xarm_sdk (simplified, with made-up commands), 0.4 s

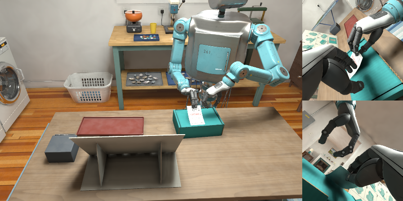R 554 -19 907, 76 40 -51, 46 24 86, 0, tips 16 42 124, 21 53 125, 5 54 125. L 540 66 933, 2 1 -100, -54 84 0, 34, tips 15 -22 124, 22 -71 125, 4 -71 125. Base. Camera 1506 112 1592, -76 -31 -57, -37 93 0
right.set_servo_cartesian([553.7, -18.6, 906.6, 120.9, 0.0, 117.8])
right.set_gripper_position(0)
right.move_thumb(15.6, 42.4, 123.6)
right.move_index(21.1, 53.4, 124.9)
right.move_middle(4.7, 54.5, 125.1)
left.set_servo_cartesian([540.3, 65.7, 933.4, -179.9, 1.6, -147.5])
left.set_gripper_position(301)
left.move_thumb(15.3, -22.1, 124.2)
left.move_index(21.6, -71.1, 125.0)
left.move_middle(4.2, -71.2, 125.0)
base.move(0.0, 0.0, 0.0)

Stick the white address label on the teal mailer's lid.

right.set_servo_cartesian([544.8, -23.5, 880.6, 121.0, -0.1, 117.8])
right.move_thumb(16.4, 49.5, 121.3)
right.move_index(20.2, 48.6, 122.8)
right.move_middle(4.0, 52.5, 123.9)
left.set_servo_cartesian([618.5, 16.4, 916.5, -179.5, 1.8, -147.0])
left.set_gripper_position(300)
left.move_thumb(15.4, -22.4, 124.3)
left.move_index(21.7, -71.9, 125.1)
base.move(0.0, -0.1, 0.0)
